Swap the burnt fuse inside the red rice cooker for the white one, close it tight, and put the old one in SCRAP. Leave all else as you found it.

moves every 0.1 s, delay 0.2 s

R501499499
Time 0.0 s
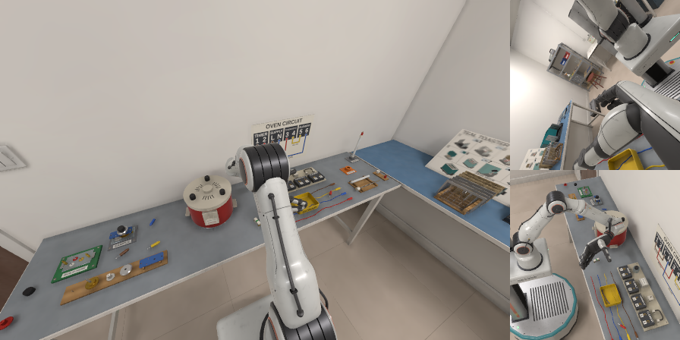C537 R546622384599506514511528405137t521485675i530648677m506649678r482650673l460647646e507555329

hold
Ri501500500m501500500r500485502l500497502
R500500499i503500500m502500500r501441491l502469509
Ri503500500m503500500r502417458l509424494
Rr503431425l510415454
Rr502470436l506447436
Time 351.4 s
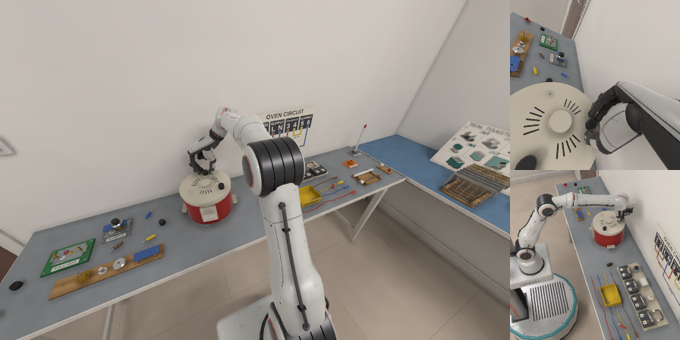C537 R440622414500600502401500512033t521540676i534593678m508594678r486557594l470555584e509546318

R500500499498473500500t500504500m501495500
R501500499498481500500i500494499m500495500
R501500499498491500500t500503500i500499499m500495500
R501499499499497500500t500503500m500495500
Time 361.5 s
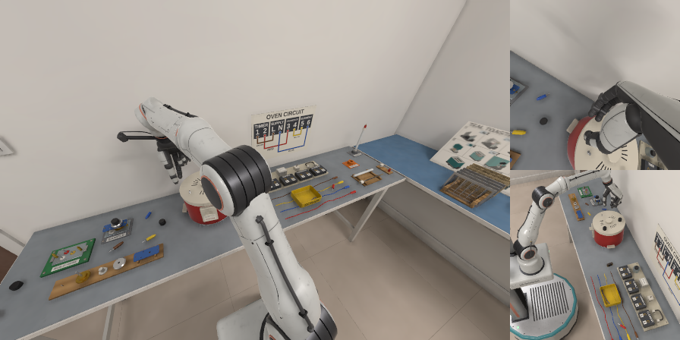C537 R413615390514595471459532586033t521539676i534593678m509593678r486557593l470556585e494545307

R485509485499474506500
R485511484499474507500
R486513484500474507500
R487515484501474508500
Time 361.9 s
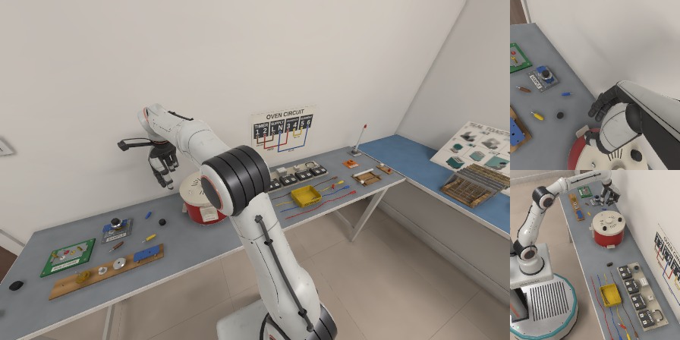C537 R407619384518595476430530565033t521539676i534593678m509593678r486557593l470556585e493546307

R487517484501474508500
R487521484502475509500
R488524485503475510500
R490529486504476510500
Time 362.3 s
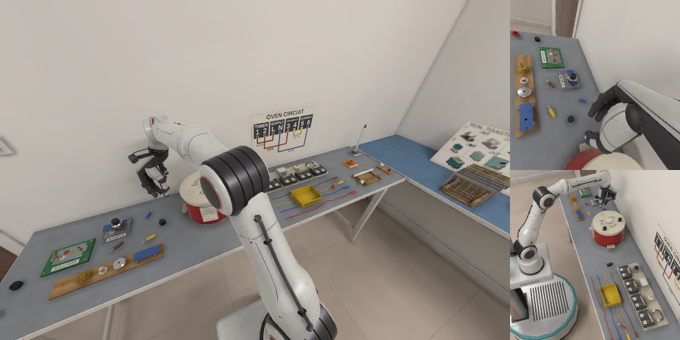C537 R400626378517597485408521532033t521539676i534593678m509593678r486557593l470556585e493546307

R492534487504477510500
R494535490504481509500
R497535493503484508500
R499531495502489506500
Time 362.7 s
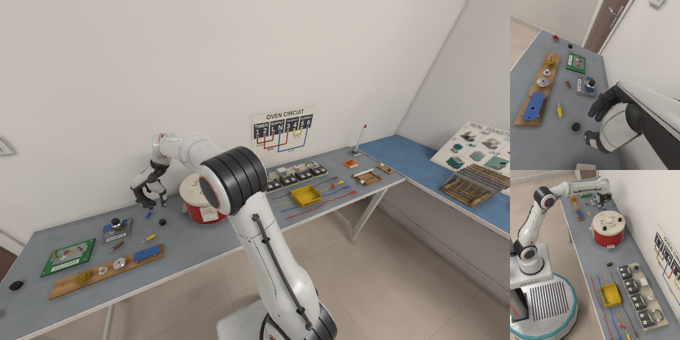C537 R395639373507600496400507499033t521539676i534593678m509593678r486557593l470556585e492547308

R501527497501493504500
R501518498501496503500
R502511499
hold
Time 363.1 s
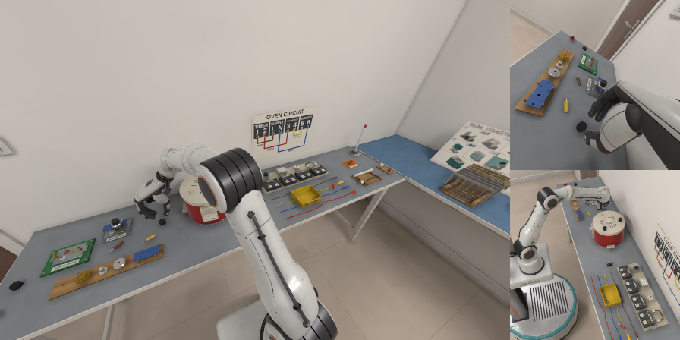C537 R393652372500600500402500483033t521539676i534593678m509593678r486557593l470556585e490550312

R501501499
hold
hold
R502501497
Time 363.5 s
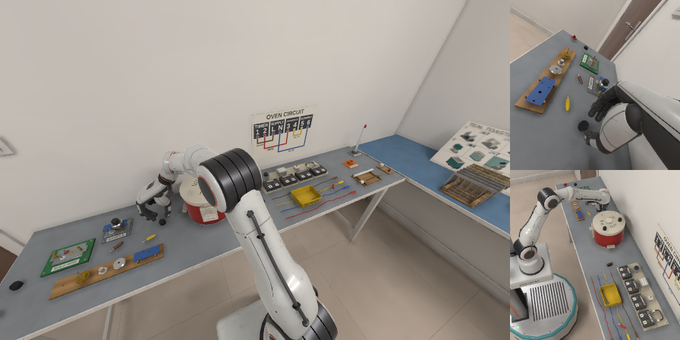C537 R393654372499600500402500483033t521539676i534593678m509593678r486557593l470556585e490550312

R503504495
R502508494
R502510494
R502511496
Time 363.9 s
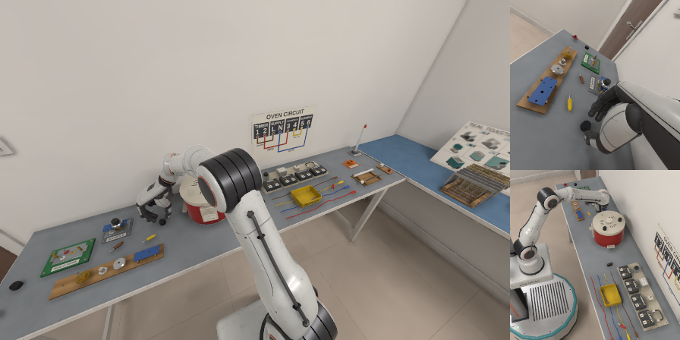C537 R394655370500600500401500483033t521539676i534593678m509593678r486557593l470556585e490550312

R502509498
R501505500
R501502500
R501500500
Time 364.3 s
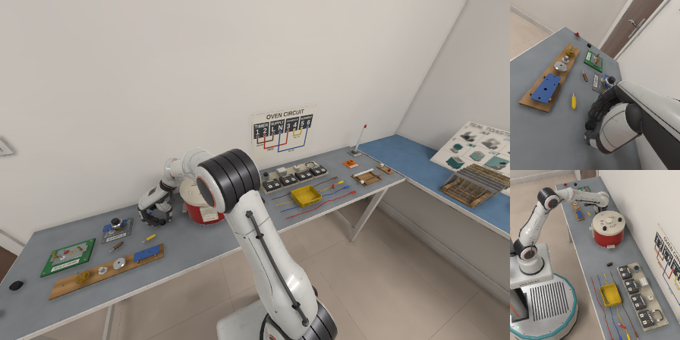C537 R394660369500600500401500483033t521539676i534593678m509593678r486557593l470556585e489551312

hold
Rt500502500i500496500m500497500
Rt500505500i500494500m500495500
Ri500494500m500495500
Rt500504500i500494500m500495500
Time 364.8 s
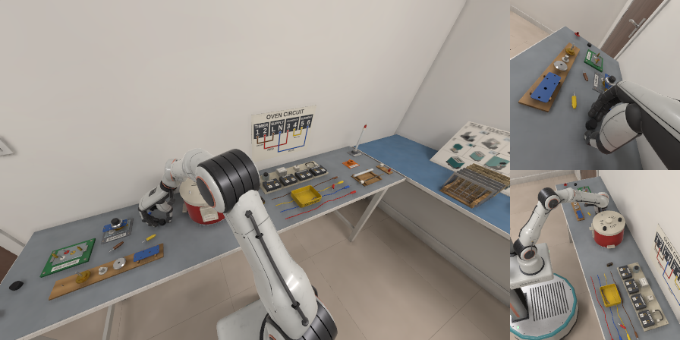C537 R394661369500600500401500483032t521540676i534592678m509593678r486557593l470556585e489551312

Rt500504500i500494500m500495500
Rt500499500i500496500m500495500
Rt500501500m500499500
Rt501508498i499495498m500498498r500500499l501500499
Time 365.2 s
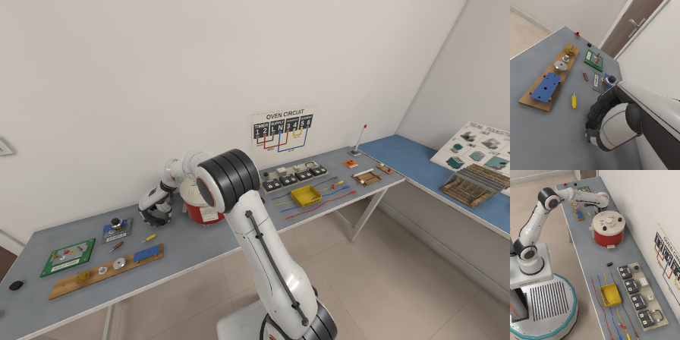C537 R394661369500600500401500483021t521544677i534585679m509586678r486557593l470556585e489551312

Rt502517495i498493497m500496497r500500496l501500496
Rt502521494i498491497m500492497
Rr500500496l501501496
Rt501518495i498489497m499492497r500500496l501501496
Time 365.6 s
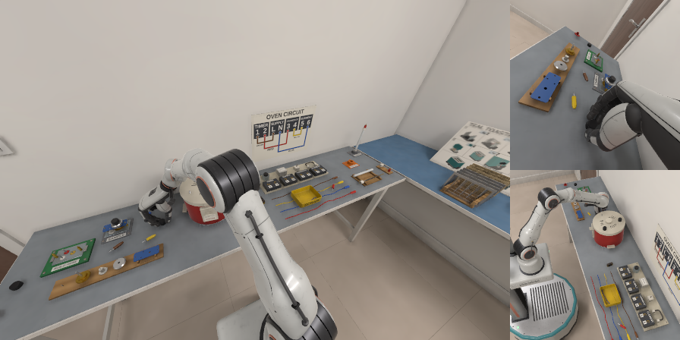C537 R394661369500600500401500483018t522546676i534584678m509585677r486557591l470556582e489551312

Ri498489496r500500496
Rr500501496l500501497
Rr500501496l500501497
hold
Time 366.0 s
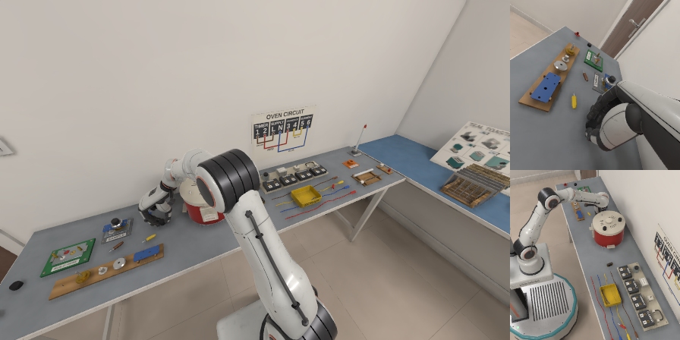C537 R394661369500600500401500483017t521546676i534584678m508585678r486557586l470557578e489551312

Rr499501496l500501497
R501498499
R501493499
R501487499500499500500r500502499l500501499
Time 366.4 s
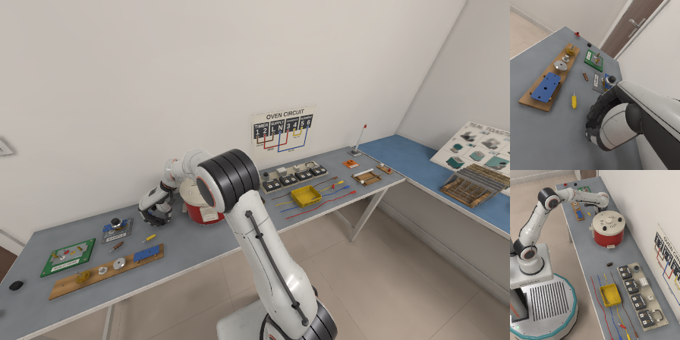C537 R394661369500600500401500483017t521546676i534584678m508585678r486558582l470558575e489551312

R501480500501497500500
R502475500502495501500
R505469500502491501500r499502499
R507463501503487501500
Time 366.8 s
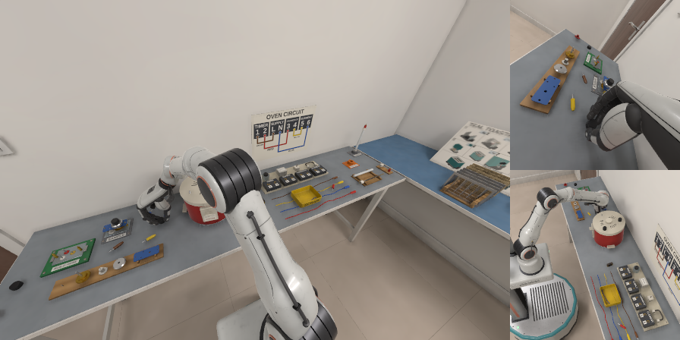C537 R394655369499600501402500480017t521546676i534584678m508585678r486560580l469559573e491549311

R511458503503482501500
R516456505503478500500
R523453508503476499500
R529452510502475498500
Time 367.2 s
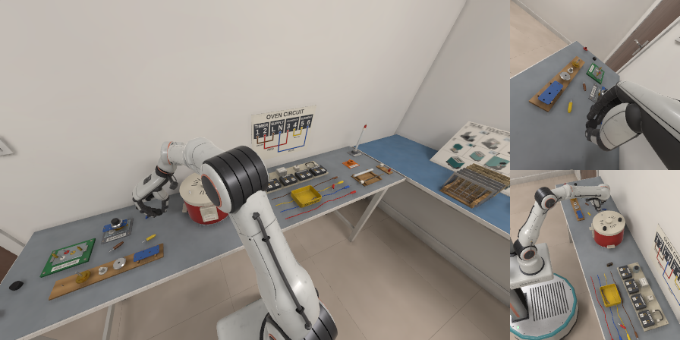C537 R397639370497600506409499459017t521546676i534584678m508585678r485561579l469560573e493547310

R535454513500477497500
R540461515498481497500
R541471516497487497500
R538481515495492496500
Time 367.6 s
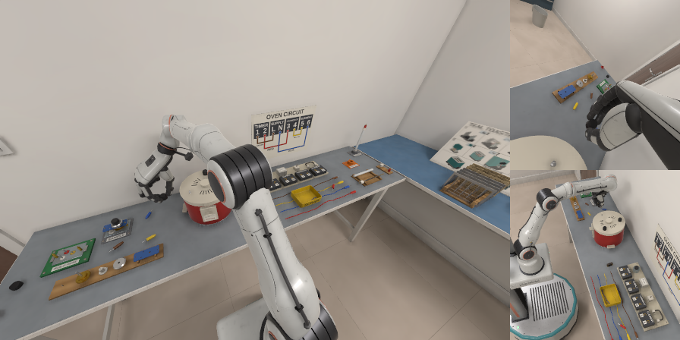C537 R408621374495599509426503433017t521546676i534584678m508585678r485561579l469560573e495548313

R530496511494496496500
R521507508494498496500
R512510504
R505509502498500498500
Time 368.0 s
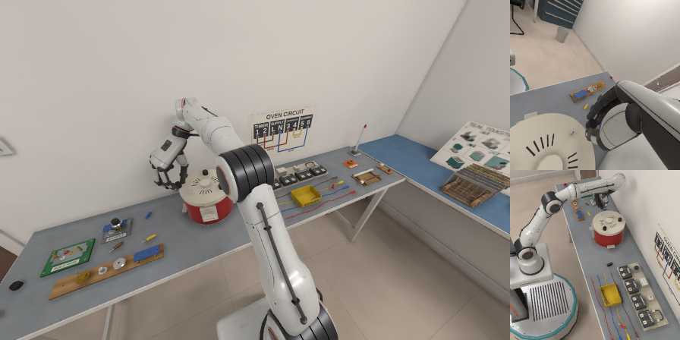C537 R424614380497600503437500422017t521546676i534584678m508585678r485561579l469560573e497552321

R502505500
hold
R501500499500500499500
hold
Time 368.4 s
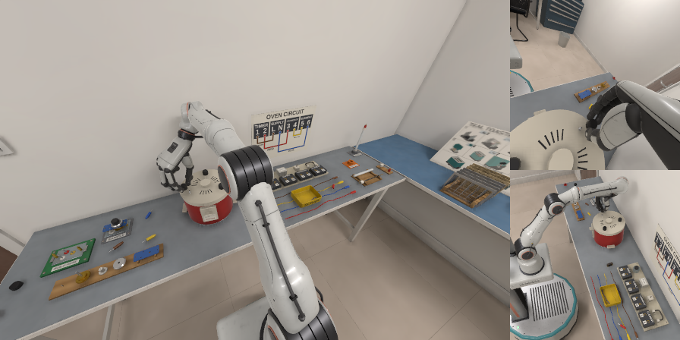C537 R426617381499600500437500422017t521546676i534584678m508585678r485561579l469560573e497553322

hold
R505499499
R509499499
R511500499
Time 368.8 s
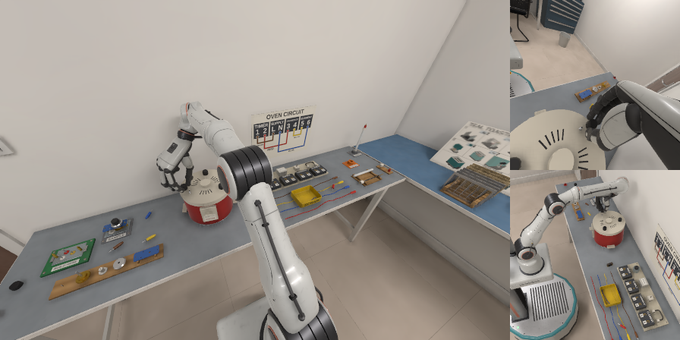C537 R426617381500600500437500422017t521546676i534584678m508585678r485561579l469560573e496553322

R511501499
R509502499
R505502499
hold
